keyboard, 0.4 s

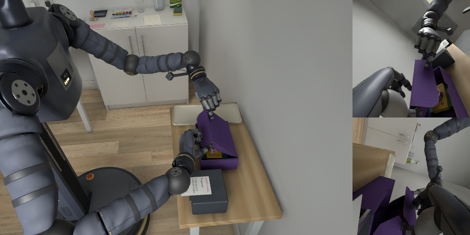R 73 625 546, 78 33 53, -50 -18 85, 19, tips 16 23 124, 15 71 126, 7 43 73, -10 40 65, -22 39 59. L 99 611 665, 28 91 -32, -20 38 90, 24, tips 15 -20 125, 14 -74 125, 7 -44 73, -10 -41 65, -21 -40 58. Base. Camera 755, -3 68 73, 100 4 0

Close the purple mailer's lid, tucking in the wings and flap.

R> a2 f12 k2 q1 x4 L> a3 f10 s1 k1 e1 l1 x3
